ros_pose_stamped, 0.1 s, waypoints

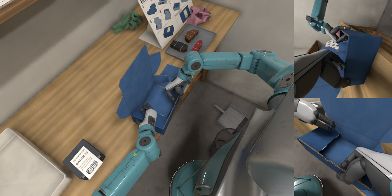R 398 -198 879, -43 34 -83, 89 31 -34, 0, tips 14 28 123, 20 43 123, 5 44 123. L 479 -35 919, 70 -7 -71, -9 98 -19, 34, tips 12 -19 124, 21 -66 124, 4 -70 123. Base. Camera 229 172 1628, 35 -36 -87, -81 -58 -8
right_pose: {position: {x: 0.3983, y: -0.1980, z: 0.8790}, orientation: {x: -0.589, y: -0.755, z: -0.001, w: 0.287}}
right_gripper: {position: 0.0003}
right_thumb: {thumb_x: 0.0143, thumb_y: 0.0285, thumb_z: 0.1232}
right_index: {index_x: 0.0202, index_y: 0.0434, index_z: 0.1231}
right_middle: {middle_x: 0.0052, middle_y: 0.0441, middle_z: 0.1229}
left_pose: {position: {x: 0.4791, y: -0.0349, z: 0.9193}, orientation: {x: -0.078, y: 0.922, z: -0.071, w: 0.371}}
left_gripper: {position: 0.0336}
left_thumb: {thumb_x: 0.0116, thumb_y: -0.0194, thumb_z: 0.1237}
left_index: {index_x: 0.0206, index_y: -0.0664, index_z: 0.1238}
left_middle: {middle_x: 0.0039, middle_y: -0.0696, middle_z: 0.1234}
base: {forward: 0.0000, left: 0.0000, turn_left: 0.000}

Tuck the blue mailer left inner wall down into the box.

right_pose: {position: {x: 0.3973, y: -0.1965, z: 0.8790}, orientation: {x: -0.587, y: -0.755, z: 0.003, w: 0.292}}
right_gripper: {position: 0.0000}
right_thumb: {thumb_x: 0.0152, thumb_y: 0.0395, thumb_z: 0.1207}
right_index: {index_x: 0.0193, index_y: 0.0336, index_z: 0.1182}
right_middle: {middle_x: 0.0047, middle_y: 0.0401, middle_z: 0.1208}
left_pose: {position: {x: 0.4739, y: -0.0329, z: 0.9013}, orientation: {x: -0.104, y: 0.953, z: -0.019, w: 0.285}}
left_gripper: {position: 0.0000}
left_thumb: {thumb_x: 0.0184, thumb_y: -0.0517, thumb_z: 0.1142}
left_index: {index_x: 0.0202, index_y: -0.0488, index_z: 0.1189}
left_middle: {middle_x: 0.0043, middle_y: -0.0584, middle_z: 0.1216}
base: {forward: 0.0001, left: 0.0000, turn_left: 0.000}
